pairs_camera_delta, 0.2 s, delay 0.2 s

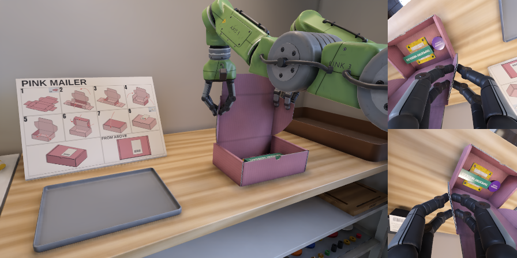R 309 -85 845, -17 93 32, -64 15 -76, 0, tips 18 -10 147, 18 5 145, -18 11 146, -18 -5 145. L 76 -60 739, 3 91 42, -100 3 1, 0, tips 18 12 147, 18 -3 145, -18 -11 146, -18 5 145. Base. Camera 353, 3 -96 -29

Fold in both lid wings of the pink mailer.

R: position x=-16 y=+2 z=-10 rotation rx=-5.8 ry=+24.5 rz=+15.2 thumb thumb_x=+0 thumb_y=+8 thumb_z=-3 index index_x=+0 index_y=-8 index_z=-4 middle middle_x=+0 middle_y=-8 middle_z=-3 ring ring_x=+0 ring_y=+7 ring_z=-3 | L: position x=+18 y=-1 z=+5 rotation rx=+2.7 ry=-24.3 rz=-16.2 thumb thumb_x=+0 thumb_y=-7 thumb_z=-3 index index_x=+0 index_y=+5 index_z=-2 middle middle_x=+0 middle_y=+8 middle_z=-3 ring ring_x=+0 ring_y=-7 ring_z=-4 | base forward=+0 left=+0 turn_left=+0.0
